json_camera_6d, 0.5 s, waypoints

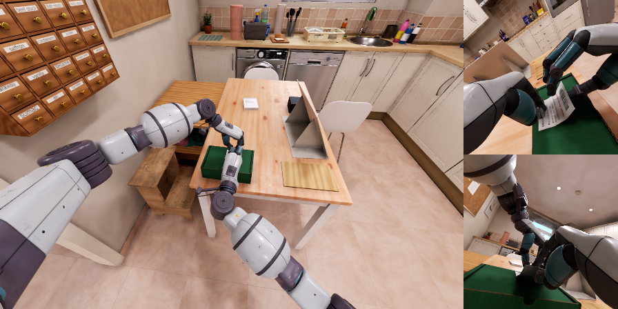R 7 11 778, 10 -25 96, 33 -91 -27, 22, tips 20 35 153, 29 78 155, 5 78 154. L 10 -21 851, 6 70 71, -100 5 4, 0, tips 20 -56 151, 30 -66 154, 6 -62 153. Base. Head 7 45. Camera 1428, 0 -70 -71
{"right": {"position": [0.007, 0.011, 0.778], "rotation": [-0.940, -0.341, 0.013, 0.325, -0.907, -0.267], "gripper": 0.022, "thumb": [0.020, 0.035, 0.153], "index": [0.029, 0.078, 0.155], "middle": [0.005, 0.078, 0.154]}, "left": {"position": [0.010, -0.021, 0.851], "rotation": [0.008, 0.708, -0.706, -0.998, 0.051, 0.040], "gripper": 0.000, "thumb": [0.020, -0.056, 0.151], "index": [0.030, -0.066, 0.154], "middle": [0.006, -0.062, 0.153]}, "base": [0.000, 0.000, 0.000], "head": [0.125, 0.790]}

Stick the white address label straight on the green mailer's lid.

{"right": {"position": [0.008, 0.012, 0.777], "rotation": [-0.940, -0.341, 0.013, 0.325, -0.907, -0.266], "gripper": 0.051, "thumb": [0.021, 0.016, 0.152], "index": [0.029, 0.088, 0.155], "middle": [0.006, 0.088, 0.154]}, "left": {"position": [0.011, -0.018, 0.854], "rotation": [0.007, 0.707, -0.707, -0.998, 0.050, 0.040], "gripper": 0.000, "thumb": [0.025, -0.076, 0.143], "index": [0.029, -0.050, 0.148], "middle": [0.006, -0.057, 0.150]}, "base": [0.000, 0.000, 0.000], "head": [0.125, 0.790]}
